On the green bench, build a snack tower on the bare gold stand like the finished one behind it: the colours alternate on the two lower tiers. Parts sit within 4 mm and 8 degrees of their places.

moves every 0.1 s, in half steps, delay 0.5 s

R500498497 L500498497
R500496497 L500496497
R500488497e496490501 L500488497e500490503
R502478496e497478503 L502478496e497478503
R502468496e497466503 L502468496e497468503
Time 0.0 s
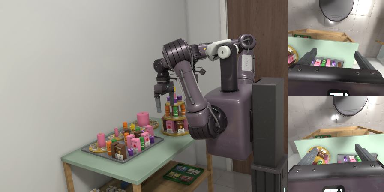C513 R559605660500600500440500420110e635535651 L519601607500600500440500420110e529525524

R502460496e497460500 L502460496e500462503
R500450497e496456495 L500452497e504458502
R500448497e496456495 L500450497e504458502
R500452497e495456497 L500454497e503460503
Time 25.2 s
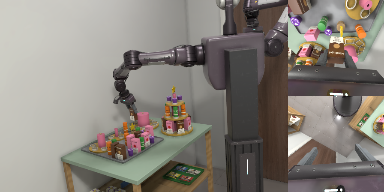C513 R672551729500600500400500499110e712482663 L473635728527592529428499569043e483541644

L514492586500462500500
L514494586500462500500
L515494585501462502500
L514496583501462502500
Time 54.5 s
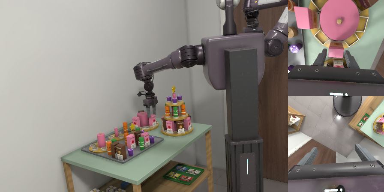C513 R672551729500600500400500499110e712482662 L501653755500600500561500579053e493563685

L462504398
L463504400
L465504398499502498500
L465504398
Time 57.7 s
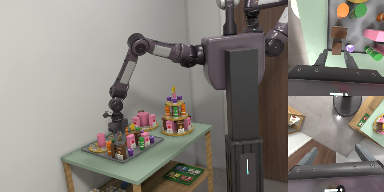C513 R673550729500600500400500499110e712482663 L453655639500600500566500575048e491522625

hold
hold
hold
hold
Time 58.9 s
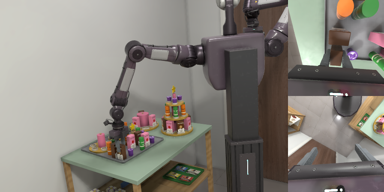C513 R672551729500600500400500499110e712482663 L453664639500600500565500576029e488527628

L502462499e512480492
L502484499e506492498
L502496499e502500499
hold
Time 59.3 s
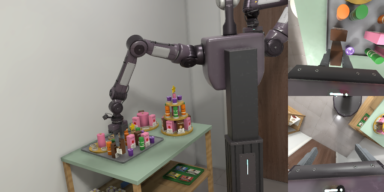C513 R672551729500600500400500499110e712482663 L453654639500600500565500576029e491521625

hold
L503496497
hold
hold
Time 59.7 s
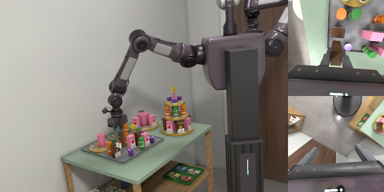C513 R672551729500600500400500499110e711482663 L453647639500600500565500576029e495515622

hold
hold
L504476502500502500500
L508454509
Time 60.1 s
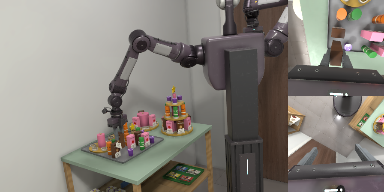C513 R673550729500600500400500499110e712482663 L453647639500600500565500576029e495515622

L518452532500506500500
L527464559500510500500
L534480582500512500500e496496511
L537490598500514500500e488508516
L538496602500516500500
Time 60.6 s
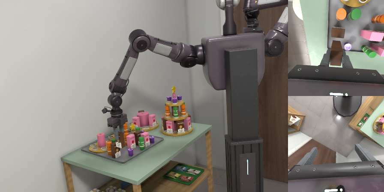C513 R672550729500600500400500499110e712482663 L453645639500600500565500576029e496514622

L541496599500518500500
L544494599502518499500
L543494601502516499500
L543494601500516500500
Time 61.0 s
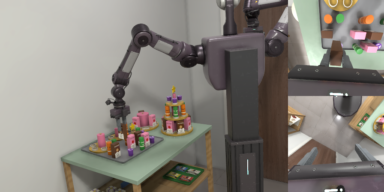C513 R673551729500600500400500499110e712482663 L458637651500600500570500571029e498509623

L541494599501516502500e472544541
L541496599500516500500e470556542
L540494601500516500500
L541494602500516500500
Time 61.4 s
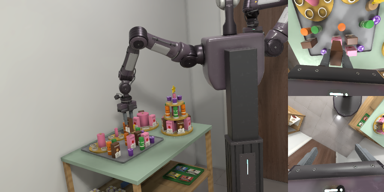C513 R672551729500600500400500499110e712482663 L468637677500600500580500560029e492514631

L543494601500516500500
L541494599501516502500
L540494595501516502500
L533496575500512500500
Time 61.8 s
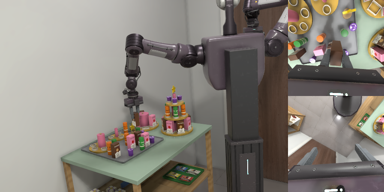C513 R673551729500600500400500499110e712482663 L476636696500600500586500551029e487521638

L525496553500508500500
L520496544503508500500
L520496544503508500500e508522546
L524498548500508500500e510506555
